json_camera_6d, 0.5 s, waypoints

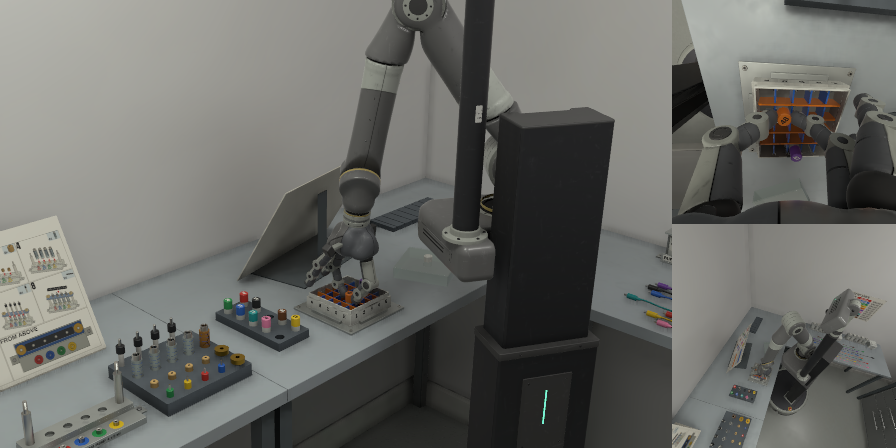R 32 154 2074, -7 90 43, -73 -34 59, 15, tips 0 -20 175, 30 99 175, 0 18 177, -30 108 171. Camera 976, 1 -93 -37
{"arm": {"position": [0.032, 0.154, 2.074], "rotation": [-0.680, 0.267, -0.683, -0.729, -0.339, 0.594], "gripper": 0.015, "thumb": [0.000, -0.020, 0.175], "index": [0.030, 0.099, 0.175], "middle": [0.000, 0.018, 0.177], "ring": [-0.030, 0.108, 0.171]}}

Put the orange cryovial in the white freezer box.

{"arm": {"position": [0.032, 0.156, 2.074], "rotation": [-0.680, 0.266, -0.683, -0.729, -0.340, 0.594], "gripper": 0.021, "thumb": [0.000, -0.023, 0.176], "index": [0.030, 0.099, 0.175], "middle": [0.000, 0.021, 0.178], "ring": [-0.030, 0.109, 0.170]}}
